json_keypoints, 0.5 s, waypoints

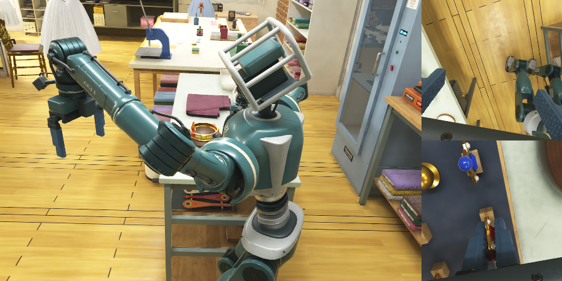R 357 -607 59, 5 2 -100, 87 48 6, 9. L 328 433 458, 0 0 -100, 0 -100 0, 110. Base. Camera -269 930 870, 40 -78 -48, -88 -48 5
{"right": {"points": [350.2, -610.1, 179.3, 343.8, -614.4, 58.6, 369.5, -600.2, 60.3]}, "left": {"points": [327.8, 433.2, 577.6, 328.0, 368.1, 457.7, 327.8, 498.1, 457.6]}, "base": [0.0, 0.0, 0.000]}

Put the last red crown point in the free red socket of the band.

{"right": {"points": [376.7, -592.6, 229.3, 373.0, -593.2, 108.9, 392.9, -592.7, 110.0]}, "left": {"points": [327.8, 433.4, 577.6, 328.0, 368.3, 457.6, 327.8, 498.3, 457.5]}, "base": [-0.4, -0.1, 0.000]}
